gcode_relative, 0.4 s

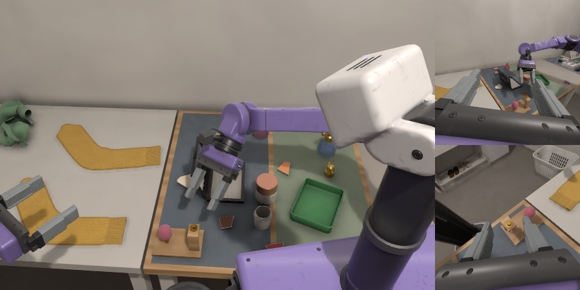R 409 189 141, -56 54 -62, 70 72 0, 54. L 324 466 304, 67 -74 -7, -74 -67 -7, 94. Base. Camera -184 234 876, 72 -10 -69, -16 -99 -1

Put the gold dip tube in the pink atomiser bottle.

T1 G91 G1 X-17.6 Y16.4 Z-29.7 A0.0 B0.0 C0.0 S29.8
